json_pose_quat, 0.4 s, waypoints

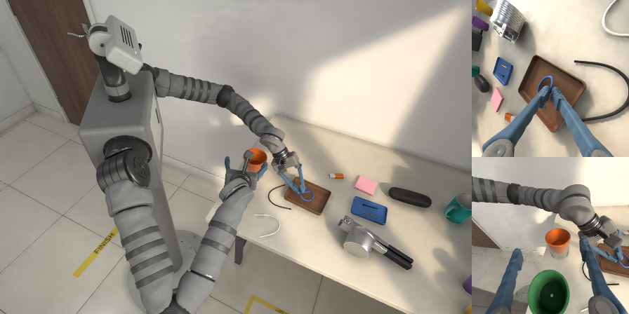R 402 -88 191, 28 86 -44, 95 -31 -1, 124. L 629 -112 34, 45 -46 -77, -77 24 -59, 2. Camera 249 -767 944, 12 69 -72, 99 -15 2
{"right": {"position": [0.402, -0.088, 0.191], "rotation": [0.313, -0.687, -0.497, -0.427], "gripper": 0.124}, "left": {"position": [0.629, -0.112, 0.034], "rotation": [0.065, -0.517, 0.785, -0.333], "gripper": 0.002}}

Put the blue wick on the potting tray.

{"right": {"rotation": [0.314, -0.688, -0.497, -0.426]}, "left": {"position": [0.628, -0.112, 0.035], "rotation": [0.065, -0.521, 0.784, -0.331], "gripper": 0.020}}
